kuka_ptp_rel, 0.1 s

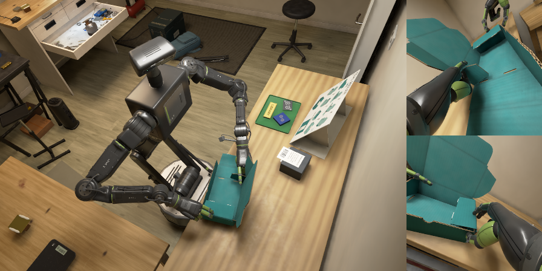R joints -46 73 25 129 37 -31 52, 400 -336 933, 27 22 -94, 96 0 28, 52, tips 18 26 124, 24 94 124, 6 93 125, -10 41 66, -21 39 59. L joints 49 29 -74 99 48 -32 9, 468 -59 871, 17 -32 -93, -46 81 -37, 0, tips 20 -89 77, 27 -143 97, 6 -40 64, -10 -38 58, -22 -38 54. Torso joints 453. Base. Camera 751 -705 2138, -36 49 -79, 87 47 -11

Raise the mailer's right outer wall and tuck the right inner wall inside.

R: GRIP(50.0)
L: PTP_REL {A1 -0.83, A2 -0.15, A3 0.21, A4 0.16, A5 -1.44, A6 -0.15, A7 0.58}
